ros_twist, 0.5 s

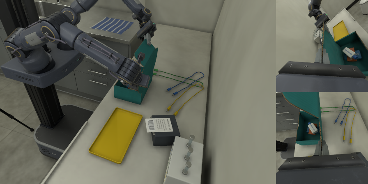R 656 -159 179, 1 67 -75, 100 0 1, 3. L 619 78 266, 39 -87 -32, -64 0 -77, 3. Base. Camera 838 -819 720, -21 73 -66, 95 32 6

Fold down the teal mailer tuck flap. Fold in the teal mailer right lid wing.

right_twist: {linear: {x: 0.000, y: 0.000, z: 0.000}, angular: {x: 0.00, y: 0.00, z: 0.00}}
right_gripper: {position: 0.004}
left_twist: {linear: {x: -0.015, y: 0.001, z: -0.029}, angular: {x: 0.01, y: -0.71, z: -0.01}}
left_gripper: {position: 0.004}
cmd_vel: {linear: {x: 0.000, y: 0.000}, angular: {z: 0.000}}
